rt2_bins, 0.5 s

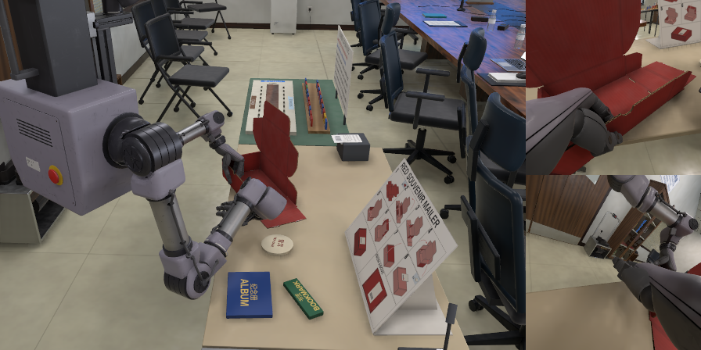R 412 -155 775, 6 21 -98, 29 93 22, 29, tips 55 104 74, 30 143 97, 5 153 102, -20 144 97, -44 122 85. L 615 28 805, -39 -22 -90, -71 69 14, 0, tips 16 -38 124, 21 -51 125, 5 -49 125, -11 -47 121, -28 -48 110. Base. Camera -587 -957 1664, 72 51 -47, 58 -81 1

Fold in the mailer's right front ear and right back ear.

0 140 118 117 130 127 138 176 128 128 128 128 128 128 128 128 128 128 128 128 128 128 128 128 128 126 128 128 128 255 128 128 128 128 128 128 128 128 128 128 128 128 128 128 128 128 128 128
